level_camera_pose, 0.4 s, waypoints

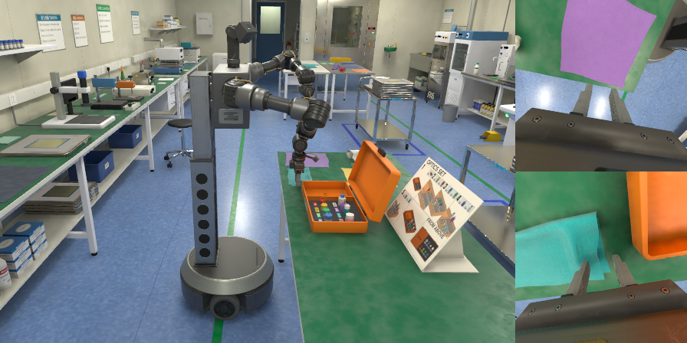R 211 762 1832, 0 100 7, -1 7 -100, 42. L 290 592 2300, 0 100 0, -100 0 1, 32. Base. Camera 784, 0 36 93, 100 -1 0
R553691708500600507499507400042 L573648825500600500400500501032 B500500500

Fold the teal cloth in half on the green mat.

R553693708
